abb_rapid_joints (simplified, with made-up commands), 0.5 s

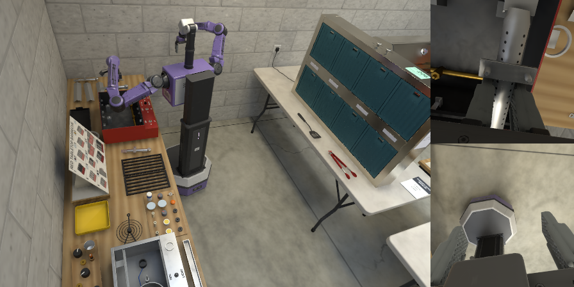R joints 151 28 31 95 -12 -89 57, 509 -212 325, 0 0 -100, 0 -100 0, 94. L joints 142 110 55 128 -35 -146 -24, 335 433 224, 0 0 -100, 96 -27 0, 23. Torso joints 695. Base. Camera -1409 928 1444, 53 -48 -70, -56 -82 14
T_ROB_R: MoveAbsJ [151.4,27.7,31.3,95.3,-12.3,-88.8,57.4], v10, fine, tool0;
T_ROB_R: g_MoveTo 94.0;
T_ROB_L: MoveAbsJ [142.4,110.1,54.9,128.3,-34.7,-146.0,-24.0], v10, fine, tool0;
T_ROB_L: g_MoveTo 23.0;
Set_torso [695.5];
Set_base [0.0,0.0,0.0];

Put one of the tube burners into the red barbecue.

T_ROB_L: MoveAbsJ [143.8,119.6,44.7,133.9,-49.9,-140.7,-28.5], v150, fine, tool0;
T_ROB_L: g_MoveTo 10.2;
Set_base [0.1,0.0,0.0];
